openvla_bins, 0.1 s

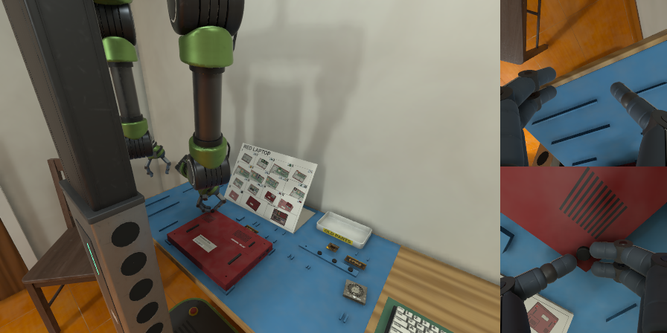R -168 196 1042, 8 91 41, -100 9 -2, 13, tips 0 -16 129, 12 15 131, -12 15 131. L -489 32 1256, 0 91 42, 95 -12 28, 61, tips 0 39 146, 12 -38 147, -12 -38 147. Base. Camera 652, 0 -91 -41

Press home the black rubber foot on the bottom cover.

126 128 128 127 124 137 27 128 128 128 128 128 128 128 128 128 128 128 128 128 128 128 122 128 128 128 128 128 128 128 128 128 128 128 128
